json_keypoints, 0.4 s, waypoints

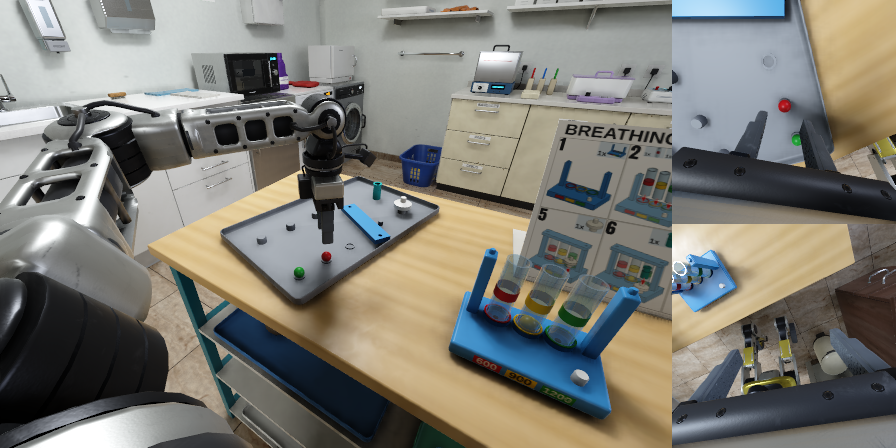R 360 -181 336, 0 0 -100, 1 -100 0, 110. L 413 410 79, 0 0 -100, -54 -84 0, 42. Base. Head 46 32. Camera 103 64 379, 60 61 -53, 71 -70 0
{"right": {"points": [360.0, -181.1, 456.5, 359.5, -116.3, 336.4, 360.3, -246.3, 336.6]}, "left": {"points": [413.1, 410.2, 198.8, 396.5, 384.0, 78.8, 430.2, 436.0, 78.8]}, "base": [0.0, 0.0, 0.000], "head": [0.795, 0.553]}

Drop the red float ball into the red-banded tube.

{"right": {"points": [360.1, -181.2, 456.2, 359.6, -116.3, 336.1, 360.4, -246.3, 336.3]}, "left": {"points": [414.1, 408.3, 143.2, 397.2, 382.2, 23.2, 430.9, 434.2, 23.2]}}
